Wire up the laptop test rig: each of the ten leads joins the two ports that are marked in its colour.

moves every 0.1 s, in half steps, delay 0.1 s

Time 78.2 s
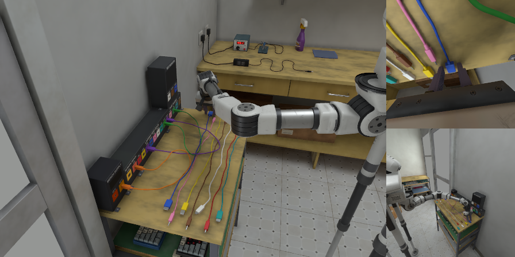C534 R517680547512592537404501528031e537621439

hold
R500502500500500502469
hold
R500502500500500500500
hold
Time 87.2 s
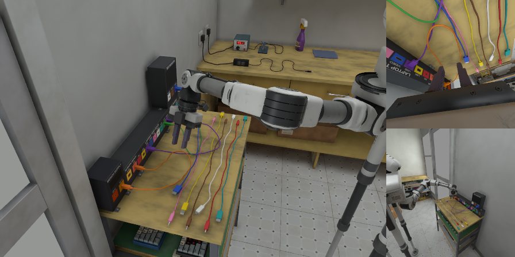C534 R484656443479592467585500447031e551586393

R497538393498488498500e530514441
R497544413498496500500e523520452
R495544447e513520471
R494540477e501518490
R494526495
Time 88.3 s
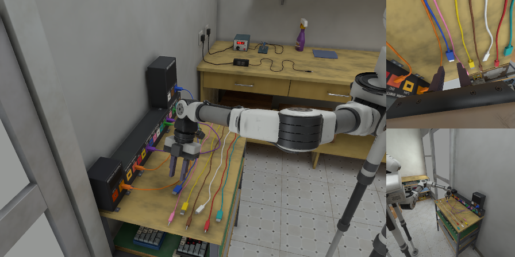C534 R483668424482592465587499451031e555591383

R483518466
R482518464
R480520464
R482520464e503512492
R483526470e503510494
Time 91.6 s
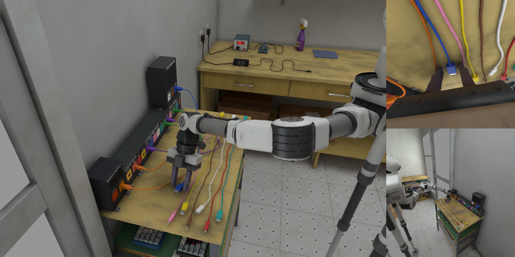C534 R484680426482592465588499452037e553598384

hold
hold
hold
hold
R502486502
R504466504500504500500
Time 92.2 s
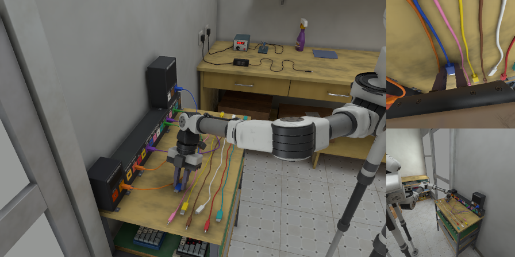C534 R484680426482592465588499452020e553598384

R503444510500516500500
R502432518500530500500e517458492
R496434534500542500500e514458497
R493444546500548500500e508470503
R490460557500550500500e501484506
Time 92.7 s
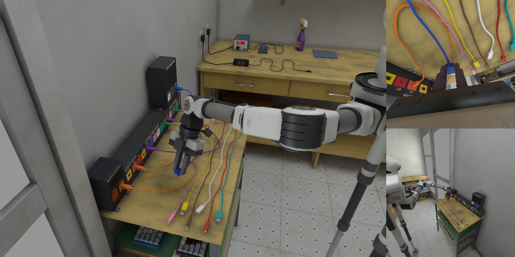C534 R484664433473592472570499429020e557588382

R486472561500552500500e497492508
R485484563500552500500e491500513
R485492563500552500500e491504511
R485496563500552500500
R483498563500552500500
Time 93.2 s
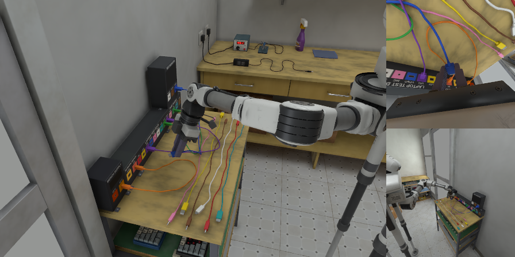C534 R480660450463592488529499404020e555589385

R481502564502552500500
R481506568502552500500e482522518
R476514572500552502500e477524528
R470524571500548502500e472532535
R458540556500536500500e472538539
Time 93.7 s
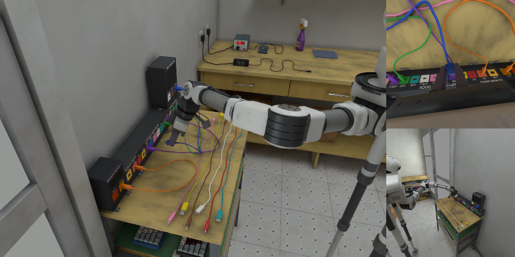C534 R474663468462592506483499402020e549595392

R450550537500524500500
R452536521
R461516512
R477502504
R492500499
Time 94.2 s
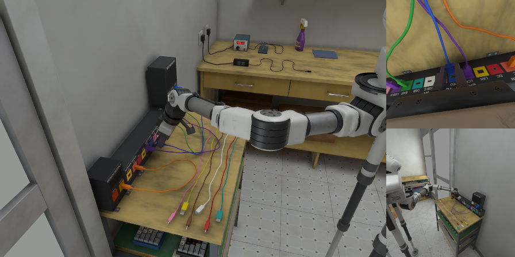C534 R464670474463592510472500404020e544603400

hold
hold
R498500502
R494500501
R492500503
R490500501
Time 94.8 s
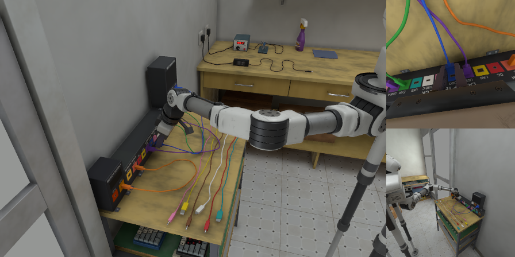C534 R462670474463592510472500404020e543603401

R490500503
R492500503
R492500503
R490500503
R490500503
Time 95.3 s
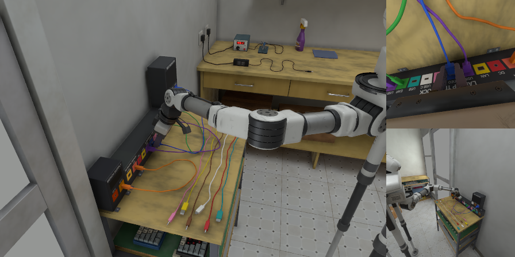C534 R460670475463592510472499404020e543604403

hold
R492500501502502502500
hold
R494500501
R492500501
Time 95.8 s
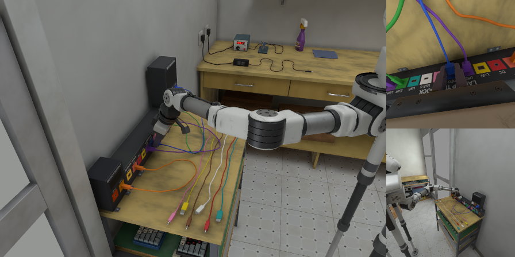C534 R460670475464593511472500404020e543604403

R486500503502498504500
R479498504501498506500
R478498502501500508500e497498506
R480496502e500494504
hold
R488498501
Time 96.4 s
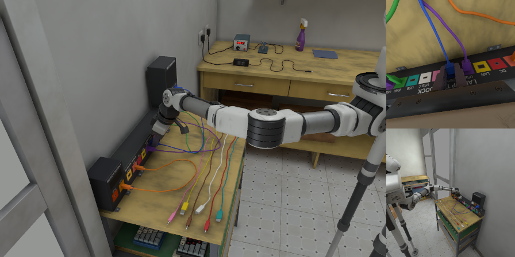C534 R459670475463592511472500404020e542604404

R498498500502500502500
R502500500500500500500
R502500500
R502500500500500500500
hold
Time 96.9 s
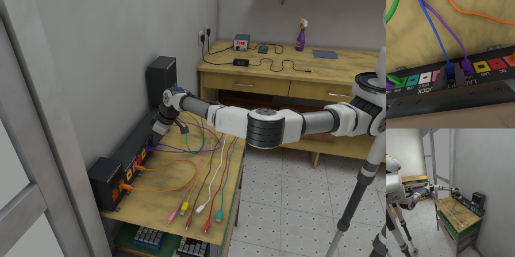C534 R459670475463592511472500404020e542604403

hold
R502500500500500500510
R502500500500500500507
hold
R502500500500500498500
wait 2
R502492498
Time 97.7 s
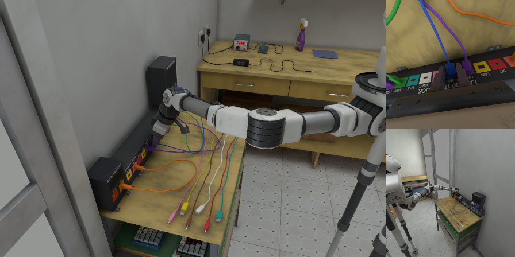C534 R459670475463592511472500404027e542604403

R506478499
R517462506500506500494
R534454522500516500500e509472487
R550458541500530502500e509472487
R559472554500542500500e507486489
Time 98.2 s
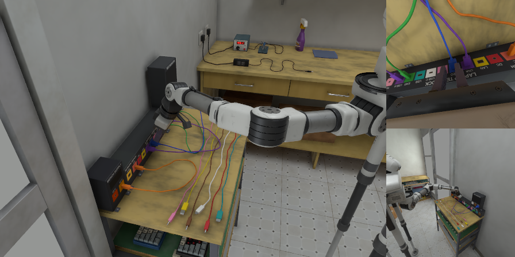C534 R463663477464592513467500406021e544600401

R560486561500548500500e503498494
R558494560500550500500
R556498558500550500500
R553500554500550498500
R551502552500550498500
